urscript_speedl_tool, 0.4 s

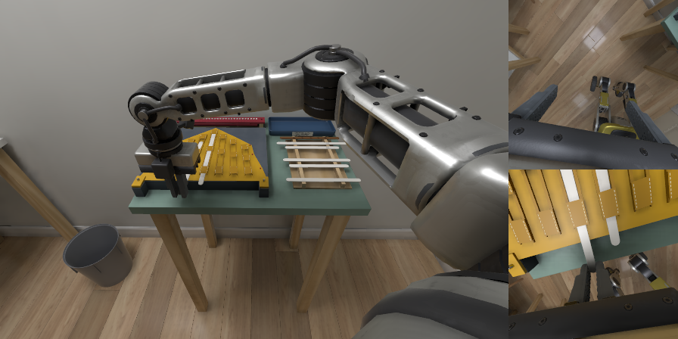R -171 373 352, 0 100 -2, 100 0 -6, 11. L -382 95 25, 0 100 0, 85 0 52, 110. Base. Head -31 41. Camera 416, 0 66 75, 100 0 0

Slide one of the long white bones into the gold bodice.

speedl(in_tool([0.066, 0.001, -0.002, 0.00, 0.00, 0.00]), a=5) # right
rq_move(255) # right
speedl(in_tool([0.000, 0.000, 0.000, 0.00, 0.00, 0.00]), a=5) # left
rq_move(0) # left
set_base([0.000, 0.000, 0.000])
set_head([0.00, 0.00])
